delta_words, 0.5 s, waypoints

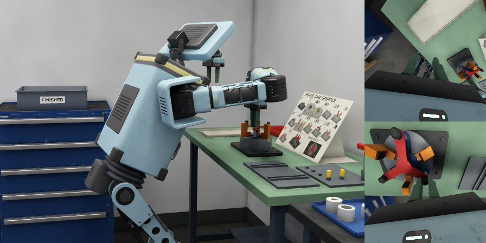R 334 348 2022, 1 100 0, 46 0 -89, 15. L 166 180 2411, 0 100 0, 77 0 -63, 38. Base. Camera 487, 0 17 99, 100 -1 0

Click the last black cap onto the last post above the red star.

R left 1 down 11 tipaway 0 close 8 L right 0 B500500500
